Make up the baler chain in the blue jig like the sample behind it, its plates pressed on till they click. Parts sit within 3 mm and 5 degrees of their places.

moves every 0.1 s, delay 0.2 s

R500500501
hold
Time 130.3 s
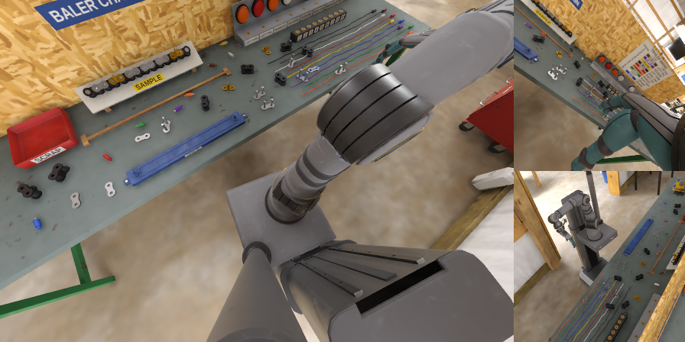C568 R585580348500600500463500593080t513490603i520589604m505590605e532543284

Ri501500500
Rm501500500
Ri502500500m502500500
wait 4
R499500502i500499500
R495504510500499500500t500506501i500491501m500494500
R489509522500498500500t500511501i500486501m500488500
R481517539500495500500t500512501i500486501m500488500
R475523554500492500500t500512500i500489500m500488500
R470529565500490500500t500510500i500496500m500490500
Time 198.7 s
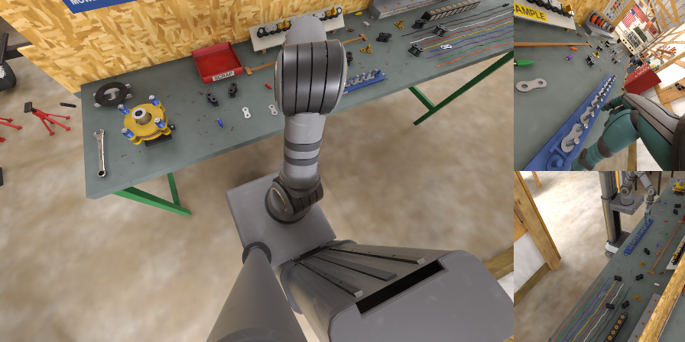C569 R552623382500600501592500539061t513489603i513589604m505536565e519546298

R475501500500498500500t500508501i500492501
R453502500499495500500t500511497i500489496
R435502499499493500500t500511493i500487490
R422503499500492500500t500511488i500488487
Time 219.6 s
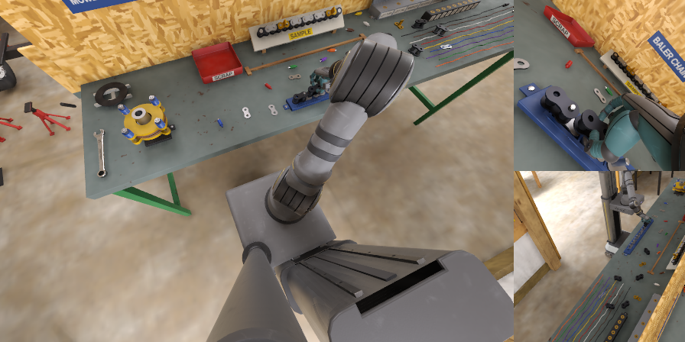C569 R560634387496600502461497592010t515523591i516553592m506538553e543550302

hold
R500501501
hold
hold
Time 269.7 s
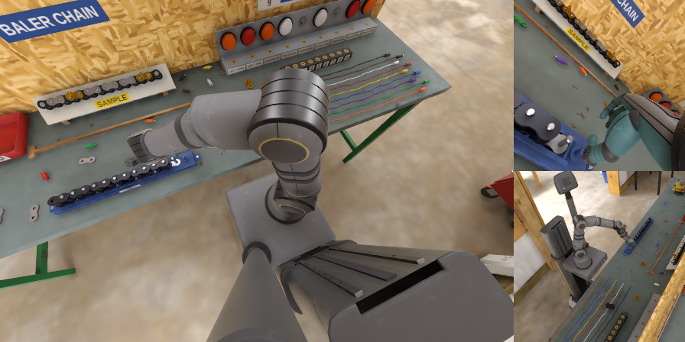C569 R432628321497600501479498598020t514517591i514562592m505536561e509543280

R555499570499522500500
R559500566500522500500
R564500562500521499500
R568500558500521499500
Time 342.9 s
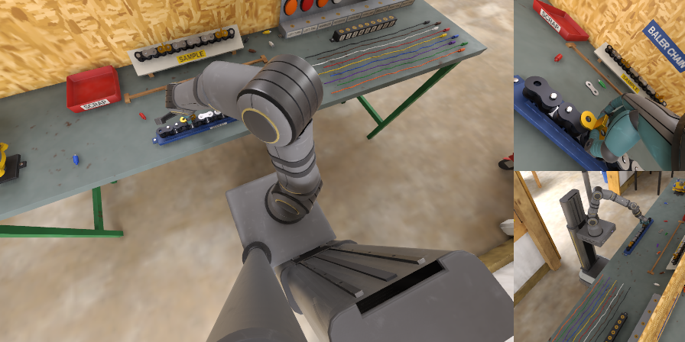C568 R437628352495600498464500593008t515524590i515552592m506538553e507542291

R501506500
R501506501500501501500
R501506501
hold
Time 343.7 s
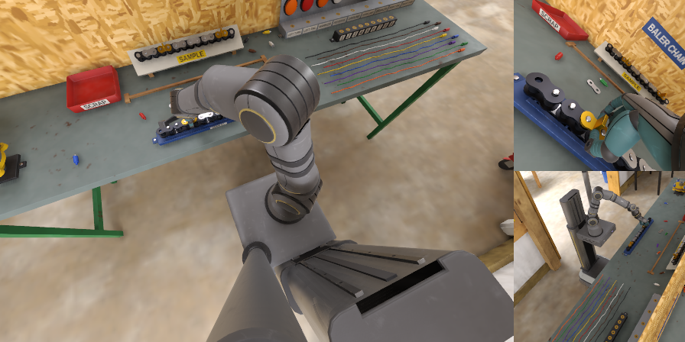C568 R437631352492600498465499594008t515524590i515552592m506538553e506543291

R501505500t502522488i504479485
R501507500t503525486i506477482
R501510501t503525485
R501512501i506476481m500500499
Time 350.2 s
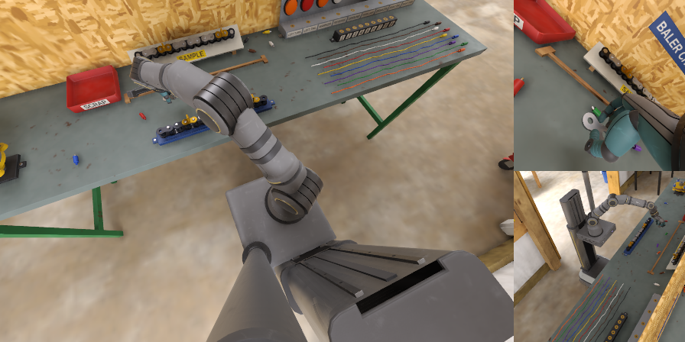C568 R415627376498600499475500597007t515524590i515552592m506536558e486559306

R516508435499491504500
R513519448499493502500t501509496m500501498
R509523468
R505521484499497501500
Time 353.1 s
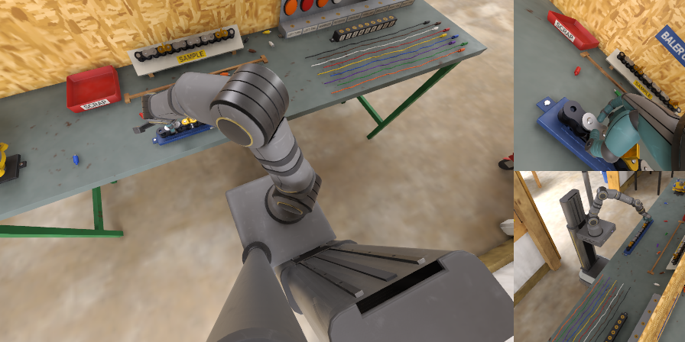C568 R421631346493600495464502593008t515525590i516552592m506538553e498546292

R501509500
R501512500i506477483m500500499
R501514501t504526484
Rt503525484
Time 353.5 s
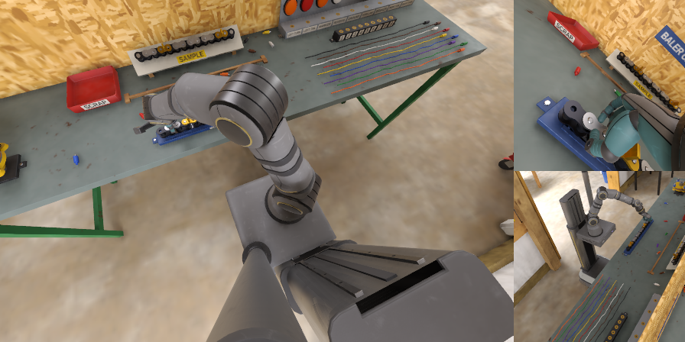C568 R421632346492600495463502593007t515525590i515553592m506537554e497546292

hold
hold
R501506501t502520490i504481489
R501501501t500507497i501492497
R501499501t500499500i500500501
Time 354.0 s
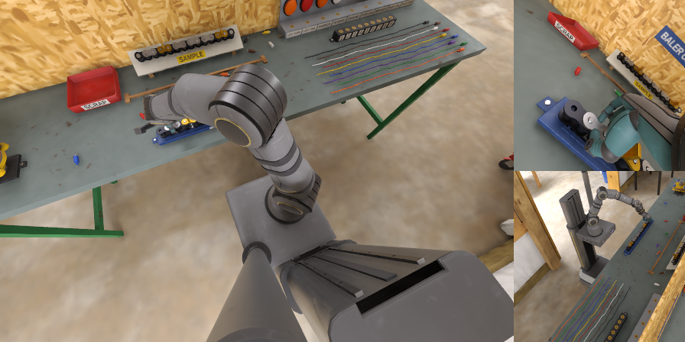C568 R420633346492600495463501593008t515525590i515553591m506537553e496548293

R501497501t500498500i500501500
R501487500t500497500i500502500
R501474500t500497500i500503500
R502454501500500499500t499496500i499506500m500499502
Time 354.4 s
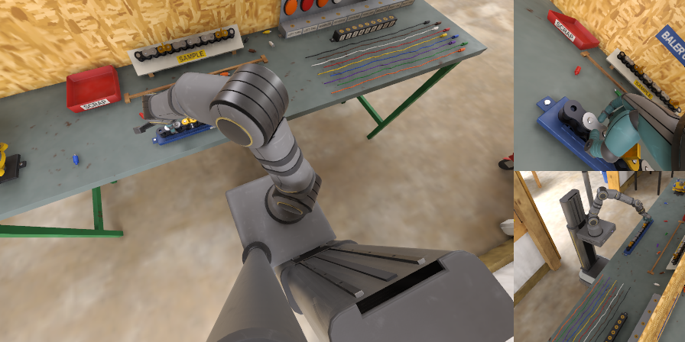C568 R422631346493600495463502593009t515524590i515553592m506537553e498546292

R505438504t499498500m500500505
R515429509501499498500m500500505
R529431517502500497500m500500505
R546447526503500497500m500500505
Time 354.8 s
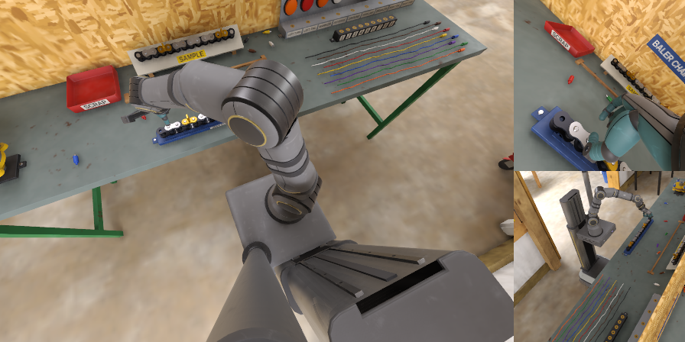C568 R422617346494600495464502593015t514520590i514559592m506537556e502544291

R559465533503500496500
R565482537
R564492536502500497500
R552498530
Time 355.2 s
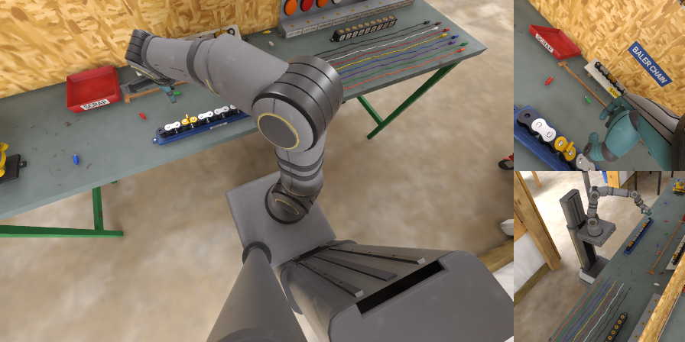C568 R439600356498600499463500593015t514520590i514559592m506537562e515540287

R538500522501500498500
R522500512
R511500506
hold
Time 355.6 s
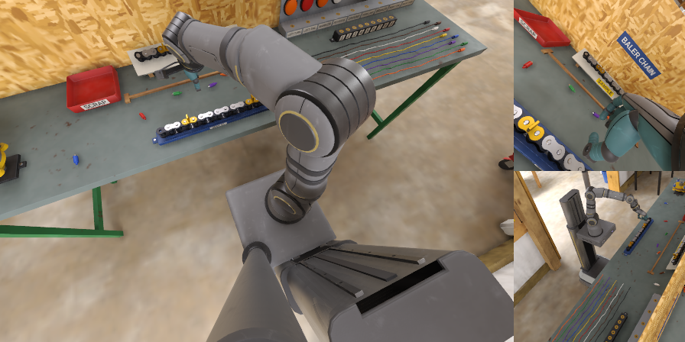C568 R452599364499600500463500593016t514520590i514559592m506537562e519539286

hold
hold
hold
hold
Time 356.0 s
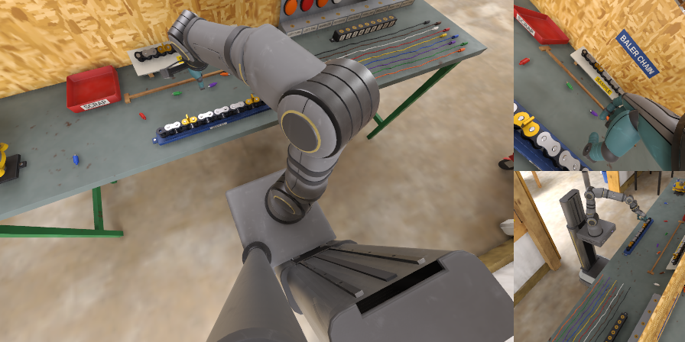C568 R454599364500600500463500593016t514520590i514559592m506537562e520539285

hold
hold
hold
hold
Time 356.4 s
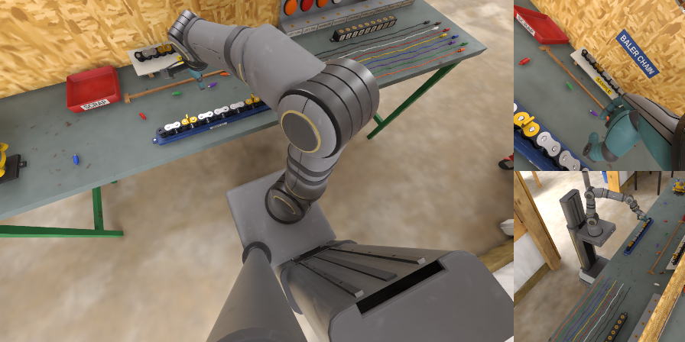C568 R454599364500600500463500593016t514520590i514559592m506537562e520539285

hold
hold
hold
hold
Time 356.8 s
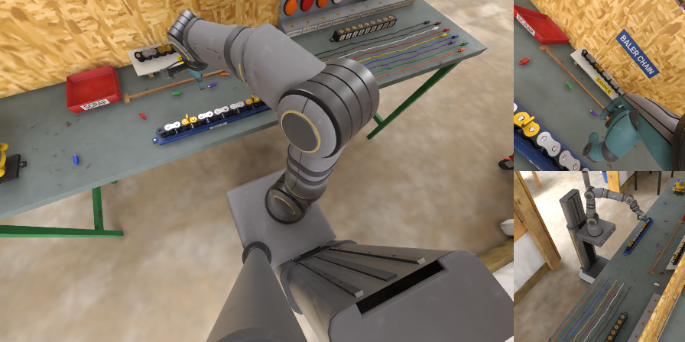C568 R454599364500600500463500593016t514520590i514559592m506537562e520539285

done
